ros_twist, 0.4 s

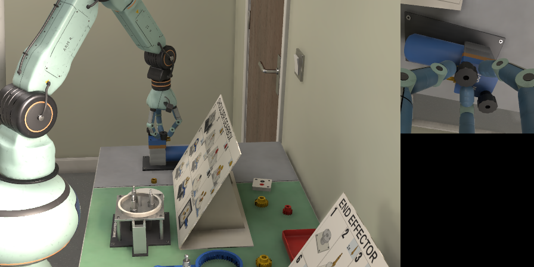R 413 188 121, 1 0 -100, -82 57 -1, 29, tips 0 -23 146, 20 12 146, -19 10 146. Base. Camera -162 -1460 878, 36 84 -40, 92 -39 0

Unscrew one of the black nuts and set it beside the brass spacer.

twist: {linear: {x: 0.000, y: -0.001, z: 0.000}, angular: {x: 0.01, y: 0.01, z: -2.23}}
gripper: {position: 0.031}
thumb: {thumb_x: 0.000, thumb_y: 0.000, thumb_z: 0.000}
index: {index_x: 0.000, index_y: 0.000, index_z: 0.000}
middle: {middle_x: 0.000, middle_y: 0.000, middle_z: 0.000}
cmd_vel: {linear: {x: 0.000, y: 0.000}, angular: {z: 0.000}}
